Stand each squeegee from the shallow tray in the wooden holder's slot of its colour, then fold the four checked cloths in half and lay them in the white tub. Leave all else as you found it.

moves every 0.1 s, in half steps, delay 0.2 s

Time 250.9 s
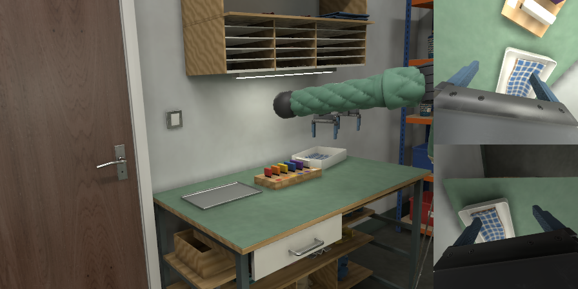C512 R694595771499600501574501433109e808528718 L641595713499600500426500567110e572535608

R550494478 L531496457
R540496482 L524496464
R527496487 L517498475
R516496492 L509498484
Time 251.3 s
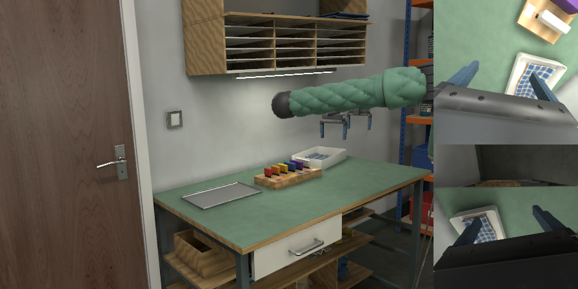C512 R706594766499600500574501433109e821527713 L648594704500600500426500567110e569535605

L504498491
R502496496 L500496494
hold
hold
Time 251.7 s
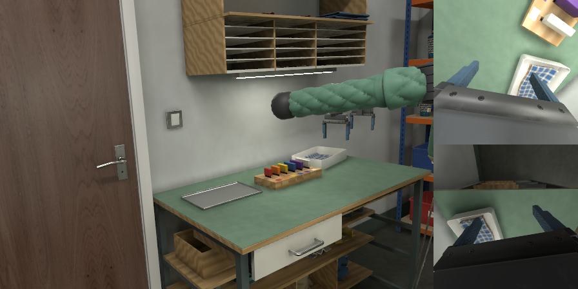C512 R710594765500600500574500433109e825527711 L651594701500600499426500567110e569536604

R497494497500502500461
R493496495500504500500e482498508
R487496495500506500500
R482496492500510500500
R476498490500514500500
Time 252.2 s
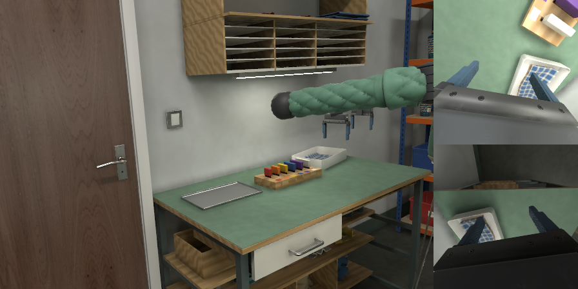C512 R710594765499600500573500432095e825527712 L651594701500600499426500567110e569536604

R471498492501518498500
R464500492501522498500
R459502489500526500500
R455502488500530500500
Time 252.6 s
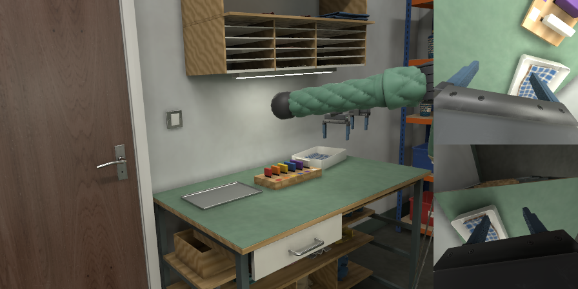C512 R705594764500600500566500425070e821527713 L651594701500600499426500567110e569536604

R451502488502534501500
R446504488502534501500
R450508490500534500500e441512517
R447510491500534500500e439510516
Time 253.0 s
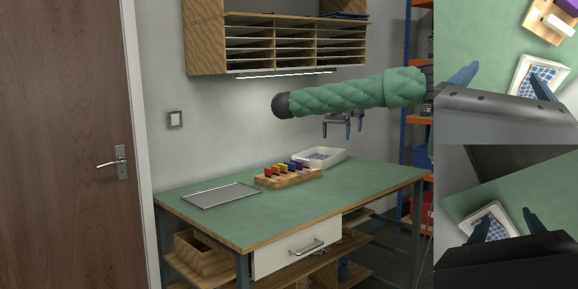C512 R696595762500600500548500412070e814528716 L651594701500600499426500567110e569536604

R449510492500534500500
R449512492500534500500
R451514493500536500500
R453516493500536500500
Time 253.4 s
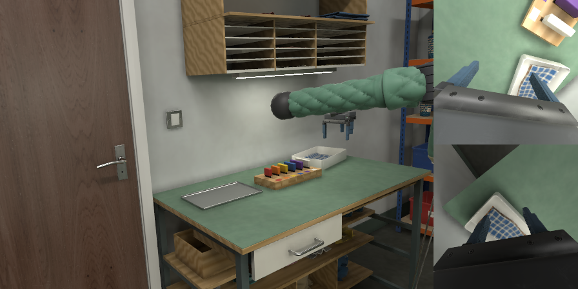C512 R685598761500600500525500403070e804530718 L651594701500600499426500567110e569536604

R453518493502534501500
R454520496502534501500
R454518496500534500500
R453520498500534500500e439516505
